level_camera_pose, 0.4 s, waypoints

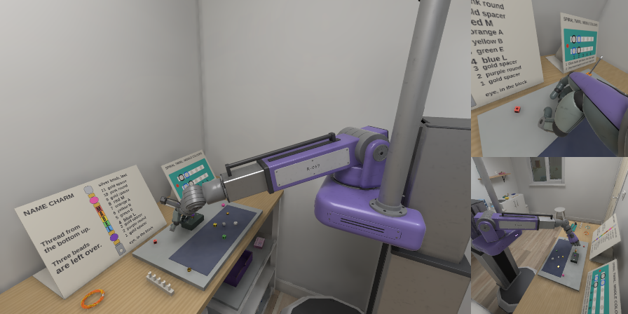R -246 516 742, -42 91 -5, -13 -1 99, 6, tips 18 30 104, 18 66 105, 6 36 85, -9 31 77, -18 32 69. Camera 1398, 0 30 95, 100 0 0
R439629436458591495487499599006t500500500i500500500m500500500r500500500l500500500

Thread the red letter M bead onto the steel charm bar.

R425640432459589480456500590005i500499501m500500502r500500501l500500501
